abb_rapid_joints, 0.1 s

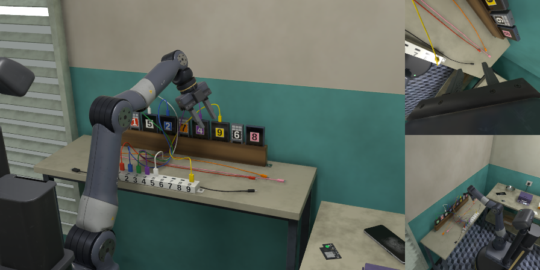R joints 10 27 46 -25 95 -69, 548 -176 1070, 11 -44 -89, 79 -50 35, 46. Torso joints 305. Base. Camera -868 -686 1639, 87 32 -38, 34 -94 -2
MoveAbsJ [9.5,27.1,45.6,-24.8,95.1,-68.8], vmax, fine, tool0;
g_MoveTo 45.7;
Set_torso [305.3];
Set_base [0.0,0.0,0.0];

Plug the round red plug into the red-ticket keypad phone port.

MoveAbsJ [12.0,30.9,44.2,-28.2,93.1,-78.1], vmax, fine, tool0;
Set_base [-0.1,0.0,0.0];
